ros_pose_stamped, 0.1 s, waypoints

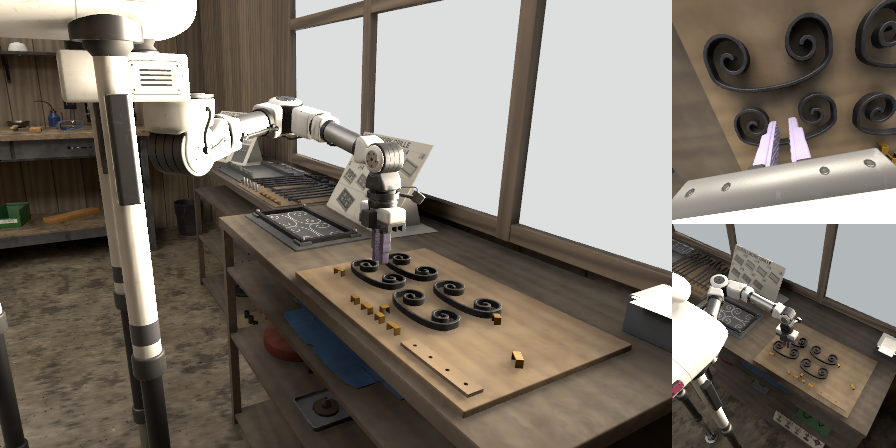R 622 -158 58, 0 0 -100, 3 -100 0, 15. Base. Camera 34 -1001 434, 47 84 -28, 87 -49 1
pose: {position: {x: 0.6217, y: -0.1577, z: 0.0584}, orientation: {x: 1.000, y: 0.013, z: -0.002, w: 0.000}}
gripper: {position: 0.0147}
base: {forward: 0.0000, left: 0.0000, turn_left: 0.000}

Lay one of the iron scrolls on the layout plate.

pose: {position: {x: 0.6217, y: -0.1575, z: 0.0585}, orientation: {x: 1.000, y: 0.011, z: -0.001, w: 0.002}}
base: {forward: -0.0001, left: 0.0002, turn_left: 0.000}
